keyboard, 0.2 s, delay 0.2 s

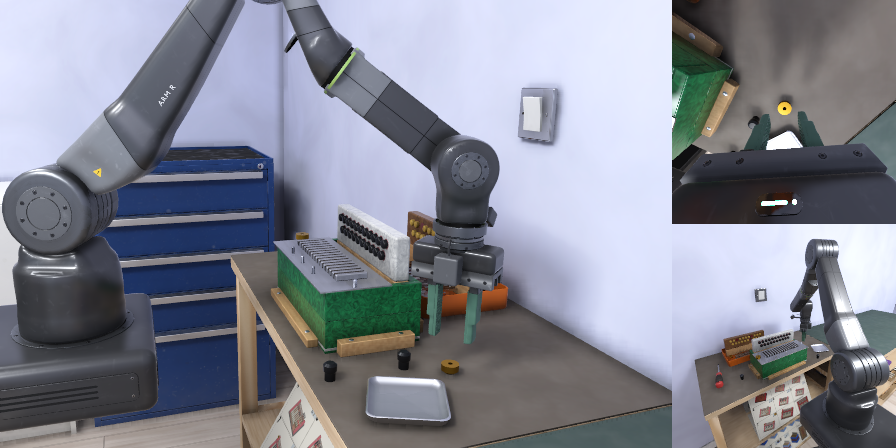R 163 323 751, -1 100 1, 86 1 -52, 39. Base. Camera 387, 0 23 97, 100 -1 0

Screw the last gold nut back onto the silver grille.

> s1
